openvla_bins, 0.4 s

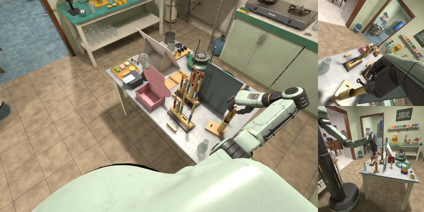R 399 20 810, 4 41 91, -82 -51 26, 18, tips 20 37 149, 31 74 150, 8 75 150, -13 48 80. Base. Head -39 55. Camera 974, 0 -57 -82

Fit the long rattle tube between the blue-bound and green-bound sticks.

129 129 131 128 128 128 40 128 128 128 128 128 128 128 128 128 128 128 128 128 128 128 128 128
